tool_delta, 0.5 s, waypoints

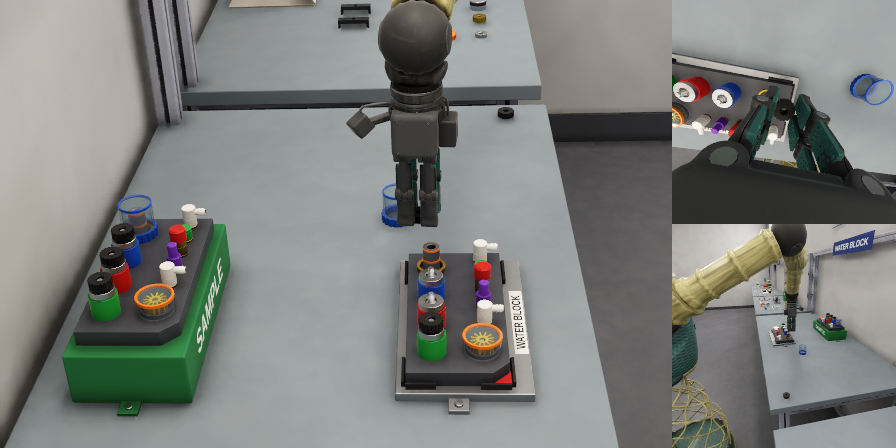R 68 711 1202, 0 100 0, 18 0 98, 24. Camera 1684, -3 52 85, 100 5 0

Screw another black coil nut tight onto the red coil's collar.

R473376496500500488494
